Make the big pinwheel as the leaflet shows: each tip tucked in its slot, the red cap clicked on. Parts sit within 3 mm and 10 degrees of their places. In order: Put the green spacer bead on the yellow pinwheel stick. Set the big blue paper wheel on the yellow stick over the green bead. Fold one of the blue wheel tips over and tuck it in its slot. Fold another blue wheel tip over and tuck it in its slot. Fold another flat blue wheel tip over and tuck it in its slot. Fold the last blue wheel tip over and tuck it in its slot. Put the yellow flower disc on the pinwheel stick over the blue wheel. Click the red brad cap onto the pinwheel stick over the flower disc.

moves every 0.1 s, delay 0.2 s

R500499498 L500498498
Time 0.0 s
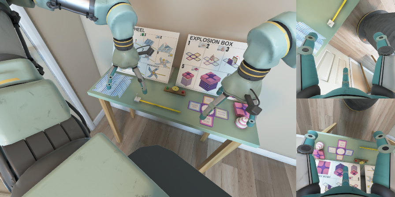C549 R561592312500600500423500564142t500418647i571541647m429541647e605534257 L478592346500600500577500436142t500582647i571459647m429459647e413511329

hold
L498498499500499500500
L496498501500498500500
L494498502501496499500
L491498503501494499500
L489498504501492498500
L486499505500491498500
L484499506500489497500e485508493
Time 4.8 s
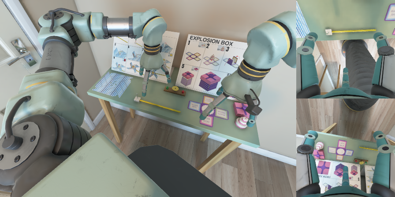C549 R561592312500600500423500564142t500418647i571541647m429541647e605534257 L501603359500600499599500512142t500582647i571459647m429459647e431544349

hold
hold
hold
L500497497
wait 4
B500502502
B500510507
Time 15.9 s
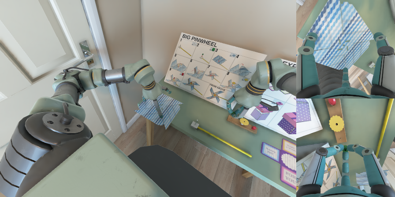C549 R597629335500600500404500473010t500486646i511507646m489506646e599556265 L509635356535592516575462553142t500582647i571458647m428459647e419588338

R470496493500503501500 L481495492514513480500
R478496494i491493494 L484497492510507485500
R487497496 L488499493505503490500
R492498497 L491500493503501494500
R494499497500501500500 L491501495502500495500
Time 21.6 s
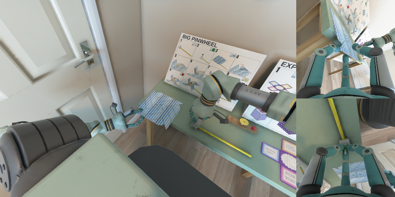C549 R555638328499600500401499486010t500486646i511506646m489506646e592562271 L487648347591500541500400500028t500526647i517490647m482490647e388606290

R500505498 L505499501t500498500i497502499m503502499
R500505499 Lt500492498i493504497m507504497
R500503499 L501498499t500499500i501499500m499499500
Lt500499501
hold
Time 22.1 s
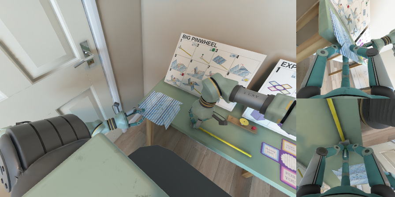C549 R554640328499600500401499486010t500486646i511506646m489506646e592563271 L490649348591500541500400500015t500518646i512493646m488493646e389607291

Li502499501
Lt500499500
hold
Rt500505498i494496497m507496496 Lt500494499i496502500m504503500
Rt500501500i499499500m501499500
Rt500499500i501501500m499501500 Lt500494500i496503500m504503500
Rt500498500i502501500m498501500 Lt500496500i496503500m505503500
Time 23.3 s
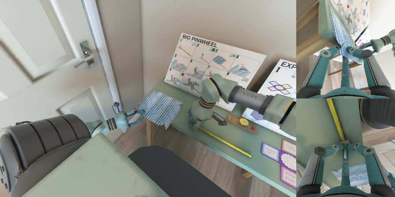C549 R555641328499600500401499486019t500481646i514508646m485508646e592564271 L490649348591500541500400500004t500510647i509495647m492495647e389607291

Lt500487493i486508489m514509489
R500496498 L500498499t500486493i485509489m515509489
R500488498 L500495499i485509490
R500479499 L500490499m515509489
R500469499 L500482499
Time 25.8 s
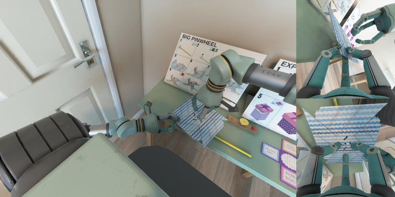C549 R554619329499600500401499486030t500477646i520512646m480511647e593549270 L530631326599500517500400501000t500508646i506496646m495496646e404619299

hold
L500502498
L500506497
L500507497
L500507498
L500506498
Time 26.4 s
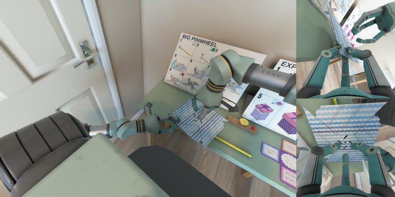C549 R554619329499600500401499486030t500477646i520512646m480511647e593549270 L530633325599500517500400501000t500508646i506496646m495496646e405619299

L500506499
L500506499500500501500
L500506499500500503500
L500506499500500505500
L500506498500500506500
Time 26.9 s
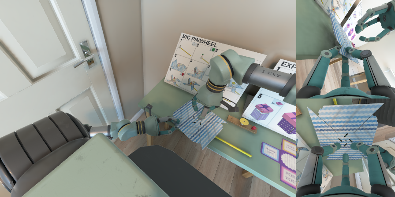C549 R554619329499600500401499486030t500477646i520512646m480511647e593549270 L530636325599501517501400501000t500508646i506496646m495496646e405620299

L501505498499500505500
L501504499499500505500
L501502499
L500501499
hold
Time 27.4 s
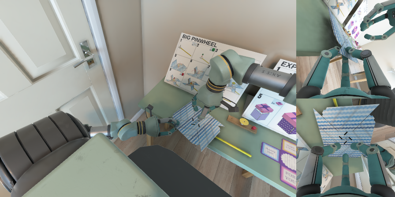C549 R554619329499600500401499486030t500477646i520512646m480511647e593549270 L530639325598508517508400502000t500508646i506496646m495496646e405620299

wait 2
Rt500502500i499499500m502499500 Lt500489494i487508491m513508491
Rt500505500i497498500m504498500 Lt500495498i494503497m505504497
Lt500501500i501500500m499500500
Rt500505500i497498500m504498500 Lt500502500i502499500m499499500
Rt500505500i497498500m504497500 Lt500503500i503499500m498499500
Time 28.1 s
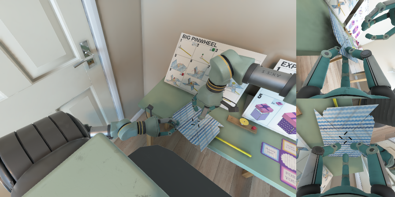C549 R554619329499600500401499486025t500480647i518511646m482510647e593549270 L530639325598509517509400502000t500509647i506496646m494496646e405620299

Rt500505500i497498500m504497500 Lt500503499i503498499m497498499
Rt500505500i497498500m504497500 Lt500510500i508496500m491495500
Rt500505500i497498500m505498500 Lt500508500i508496500m491496500
Rt500505500i497498500m505498500 Li507497501
Rt500505500i497498500m505498500
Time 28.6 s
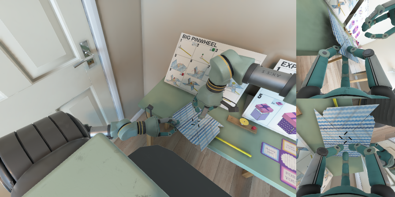C549 R554619329499600500401499486012t500488647i514508646m487507647e593549270 L530639325598509517509400502013t500516646i512493646m489492646e405620299

Rt500505500i496498500m505497500
Rt500505500i496498500m505497500
Ri496498500 Lm499500500
Ri496498500m504497499 L495498498
Rt500502499i496497500 L488498497
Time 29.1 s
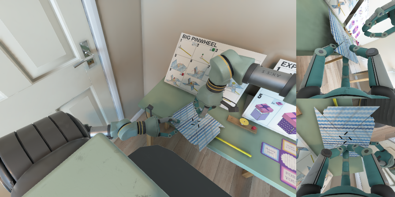C549 R554619329499600500401499486002t500493647i510506646m493505648e593549270 L530639325598509517509400502023t500520647i517491646m484490646e405620299

R504500499502499501500i495497500 L479497495
R508502499504497503500t500505498i496498498m506496497 L472497494
R515505499506495506500t500506497i495497497m507495496 L468494493497501502500
R520508499507493508500i496498497 L468491494493502504500
R523509500508491510500 L476485495485504509500
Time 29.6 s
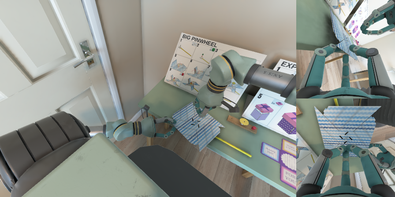C549 R555620329498600502401498485000t500493648i507504648m493504648e594550269 L524639324598509517509400502023t500520647i517491646m483490646e400616298

R524510500509490510500i496497497m507495496 L486479498477506514500
R524509500509490510500i495497497 L495475500471507519500
R524510500509491510500 L500475503469506521500
R524509501509491510500t500505497m507496496 L503479507469501523500
R524510500509491510500 L504484512471496524500
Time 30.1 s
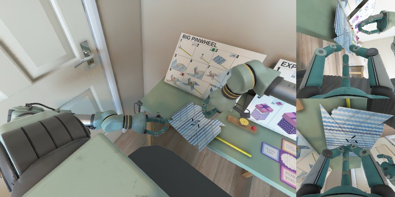C549 R564624330484598512405488472000t500494647i507504647m494504648e606557261 L515633323596526507523406524023t500520647i517491646m483490646e392598308

R523509500510491510500 L506490517473490525500
R523509500510491510500t500504497m506496496 L507496522477485526500
R521508500508492509500 L508501526479481527500
R517506500506493507500 L509504529481479528500
R510503500504496505500 L508504526484481525500
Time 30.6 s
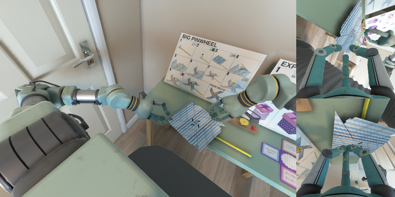C549 R574629331466592522413478456000t500494647i507504647m494504648e614568250 L517629330580560496548441564023t500520647i517491646m483490646e402592324

R505502499 L506502521488485520500
L504501512492490513500
Rt500504498m506497497 L501499505
L500499501
hold
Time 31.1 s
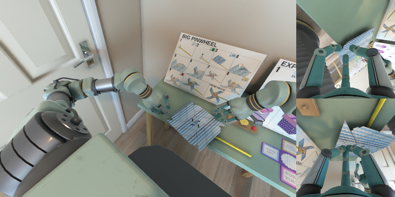C549 R577630331460588524416475451000t500493647i507504647m494504648e614571248 L519631340560580498544470584023t500520647i517491646m483490646e415595333

hold
hold
R500505496500502500500 L501501500499501501500t500504500i504497500m496498500
R500512494500504500500 L501503501497502503500
R500518492500506500500m505497497 L502506502495503504500i503498500
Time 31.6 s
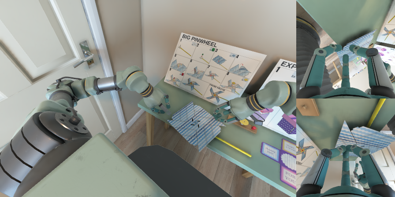C549 R577631331460588524416475452000t500493647i507504647m494504648e615571248 L519632340558581497544471585025t500520647i518490646m482490646e416595333

R500520492500506500500 L502507503493503505500
R500518494m505498497 L503508504493504506500
R499515496 L503509504493504506500
R500512498501501500500t500503498 L504510504493504506500
R500511499 L504511503493503505500
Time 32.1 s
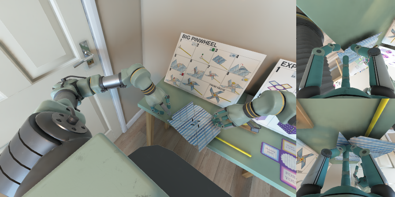C549 R577638329462588527413475457000t500493647i507504647m494505648e615575245 L520635342553584488549481585032t500524647i520488646m479488646e419596335

R500509498 L505511501495502504500
R500507499 L505510498497502503500
L506504498499501502500
L506498499500501503500
L506493500501501507500
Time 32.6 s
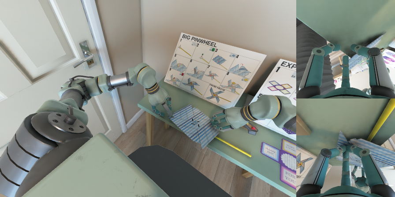C549 R578642329462588528413476458000t500493646i506504646m494505647e615578245 L522640342547586479554491584032t500524647i520488646m479488646e426598337

Ri497497498 L506489501501502511500
L508486500502503516500
R499502498 L510484500502504519500m499500501
L513484500503504521500
Rt500508496i492495495m511494493 L516486499503503521500
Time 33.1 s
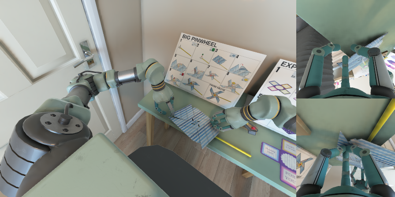C549 R578642329462588528413476458000t500493646i506504645m493504647e615578245 L524636343531593479557499582030t500524647i520488646m482487646e437593344

Rt500513493i486491491m517490488 L518489498503502516500m495502501
Rt500514492i485491490m518489487 L518493497m495502501
Rt500514493 L516497497500499496500
Rm518489488 L512501497498497484500
Rt500514493 L509504496497496474500
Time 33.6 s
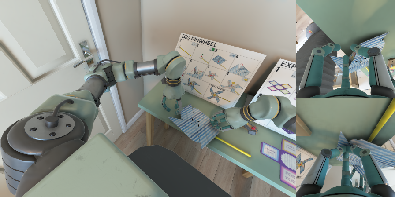C549 R577642329462588528413476458000t500494646i505504645m494504647e614578245 L530633343513597481559508580032t500524647i520488646m478489647e453587349

L507506497496494469500m500499500
L507507497496494466500
Rm519488487 L508507497496493465500m500499500
Rt500514492 L508507497496493466500
L509506497496494468500
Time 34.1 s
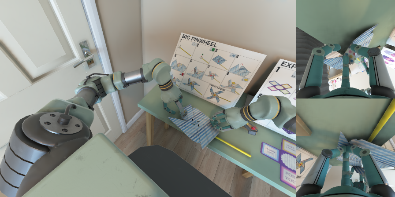C549 R578642329462588528413476458000t500495646i506504645m494504647e615578244 L535635342553582478552488585032t500524647i520488646m479488647e437601339

L509505497497495474500
L510503498498496482500
L510499498500498494500m500500501
L511496498501501505500
L513493498503503517500m501500500
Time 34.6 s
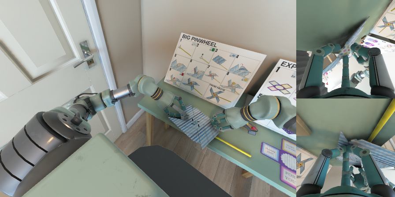C549 R578642329462588528413476458000t500495646i506504645m494504647e615578245 L540637341579558480540476588032t500524647i520488646m478488647e429614327

L513491498503505525500
L514491499504505530500
L514492499504505532500
L514493499505506532500
L514493498505506532500
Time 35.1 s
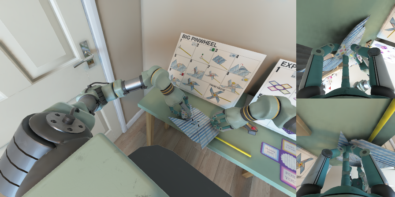C549 R578642329462588528413476458000t500495646i506504645m494504647e615578245 L544635341558578478550486585032t500524647i521488647m479488647e440606337

L513495498504506531500
L513496497504505529500
L511498497503504526500i498501500
L510499497503504523500
L507499498502503516500i497502499
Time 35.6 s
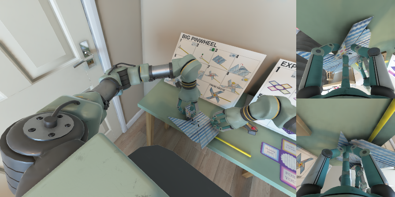C549 R577642329462588528413476458000t500495646i506504645m494504647e614578244 L548635340516597480559507580033t500524647i522487647m479488647e466589348

L504499499502502509500
hold
hold
hold
L500499499500500500500
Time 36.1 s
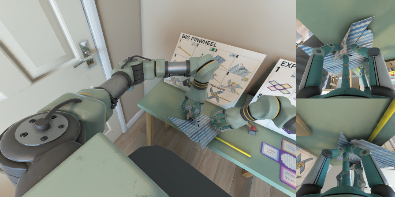C549 R577642329462588528413476458000t500495646i506504645m494504647e614578244 L550635340498598482560515579032t500524647i521488647m479488647e481581348

hold
Lt500499500i497501499m502501499
Lt500494498i492504497m508504497
Lt500490496i487508494m513508494
Lt500488495i484509492m516509492
hold
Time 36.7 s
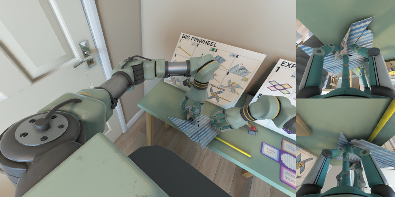C549 R577642329462588528413476458000t500495646i506504645m494504647e614578244 L550635340498598482560516579025t500520646i518489646m483490645e481581348

Lt500494498i488507494
L500499499500500502500t500499501i491505497m504500500
L501499499501500506500t500503502i496502499m499496503
L502500498501500509500i497502499m498495503
L503501498501501510500t500504502i498501499m497495503
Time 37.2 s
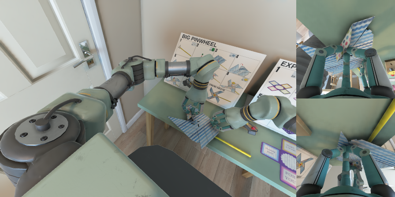C549 R577642329462588528413476458000t500495646i506504645m494504647e615578244 L550635340497598482559516579009t500512643i514492644m491498641e481581348

L503502498501501509500t500504502i499500500m497495503
L502502498501501507500t500504501i499500500m497495502
L500502498501501506500t500504502i501499501m494494503
L499502498501501504500i501499501m494494503
L499502498501501503500m495494503
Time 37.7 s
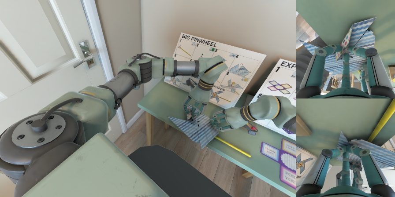C549 R577642329462588528413476458000t500495646i506504645m494504647e614578245 L551635340485597483558522579017t500517645i516491646m487495644e489577347

Lm497495502
L498500499500500501500
Lm499496501
Lm500496500
R499499499500500500500 L500499499i499501500m501498500
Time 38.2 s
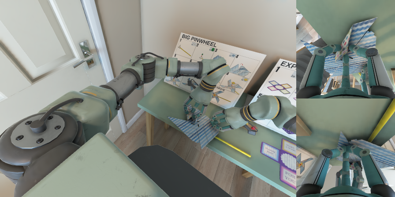C549 R577642329462588528413476458000t500495646i506504645m494504647e614578244 L550636340481597484557524578026t500520647i518489647m481490647e491576346

L500498499m502500500
Lm502501500
Lm502501499
Li498501499m502501499
Lt500502500i500500499m501500499
R499498499 L498497500m500500499
R499496499 L497495501501500499500i500500499
R499492499 L495494500505501495500
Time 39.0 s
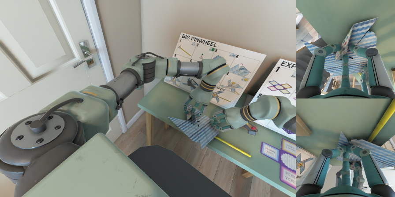C549 R577642329462588528413476458000t500495646i506504645m495504647e614578244 L550636340480597484557524578026t500521647i518490647m482489647e491576346

R499486499t500513494i487491492m517489489 L494494498509500489500m499500500
R499479499t500514492i485490490m518488487 L493496495513500484500
R499472499m519488487 L493496494513497484500
R499464498 L492498493509491489500
R500462498t500514492 L492498493505482494500e485506502
